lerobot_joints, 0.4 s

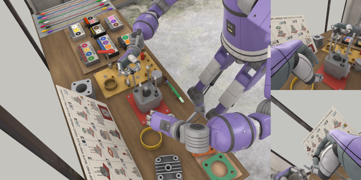R joints 42 42 -42 103 137 -11 -7, 500 -24 211, 4 100 -3, 100 -3 6, 1, tips 19 34 106, 19 55 108, 6 45 63, -10 43 56. L joints 47 41 -16 90 95 -75 -16, 479 170 153, -29 -55 -78, -78 61 -14, 28, tips 15 -25 125, 21 -69 125, 4 -68 125, -13 -69 122. Torso joints 466. Base. Camera 678 537 891, -18 -57 -80, -89 43 -11
{"right_j1.pos": 41.7, "right_j2.pos": 41.7, "right_j3.pos": -42.3, "right_j4.pos": 103.5, "right_j5.pos": 136.8, "right_j6.pos": -11.0, "right_j7.pos": -6.8, "right_grip.pos": 1, "right_thumb_x.pos": 18.6, "right_thumb_y.pos": 34.5, "right_thumb_z.pos": 106.1, "right_index_x.pos": 19.2, "right_index_y.pos": 55.0, "right_index_z.pos": 107.7, "right_middle_x.pos": 6.5, "right_middle_y.pos": 45.5, "right_middle_z.pos": 62.6, "right_ring_x.pos": -10.1, "right_ring_y.pos": 42.5, "right_ring_z.pos": 55.9, "left_j1.pos": 46.5, "left_j2.pos": 40.5, "left_j3.pos": -15.8, "left_j4.pos": 89.6, "left_j5.pos": 94.7, "left_j6.pos": -75.0, "left_j7.pos": -15.9, "left_grip.pos": 30, "left_thumb_x.pos": 15.3, "left_thumb_y.pos": -24.8, "left_thumb_z.pos": 124.6, "left_index_x.pos": 20.8, "left_index_y.pos": -68.6, "left_index_z.pos": 125.0, "left_middle_x.pos": 3.7, "left_middle_y.pos": -68.0, "left_middle_z.pos": 125.1, "left_ring_x.pos": -12.6, "left_ring_y.pos": -69.2, "left_ring_z.pos": 121.7, "t1.pos": 465.9, "forward.pos": 0.0, "left.pos": 0.0, "turn_left.pos": 0.0}

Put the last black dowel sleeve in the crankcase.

{"right_j1.pos": 40.4, "right_j2.pos": 40.6, "right_j3.pos": -41.1, "right_j4.pos": 102.4, "right_j5.pos": 136.5, "right_j6.pos": -12.2, "right_j7.pos": -8.0, "right_grip.pos": 0, "right_thumb_x.pos": 18.7, "right_thumb_y.pos": 40.1, "right_thumb_z.pos": 103.6, "right_index_x.pos": 19.8, "right_index_y.pos": 50.6, "right_index_z.pos": 105.3, "right_middle_x.pos": 6.5, "right_middle_y.pos": 45.5, "right_middle_z.pos": 62.7, "right_ring_x.pos": -10.0, "right_ring_y.pos": 42.1, "right_ring_z.pos": 56.2, "left_j1.pos": 46.5, "left_j2.pos": 40.5, "left_j3.pos": -15.8, "left_j4.pos": 89.6, "left_j5.pos": 94.7, "left_j6.pos": -75.0, "left_j7.pos": -15.9, "left_grip.pos": 30, "left_thumb_x.pos": 15.4, "left_thumb_y.pos": -24.9, "left_thumb_z.pos": 124.6, "left_index_x.pos": 20.7, "left_index_y.pos": -67.7, "left_index_z.pos": 125.0, "left_middle_x.pos": 3.7, "left_middle_y.pos": -68.1, "left_middle_z.pos": 125.1, "left_ring_x.pos": -12.6, "left_ring_y.pos": -69.3, "left_ring_z.pos": 121.7, "t1.pos": 465.9, "forward.pos": -0.1, "left.pos": 0.0, "turn_left.pos": 0.0}
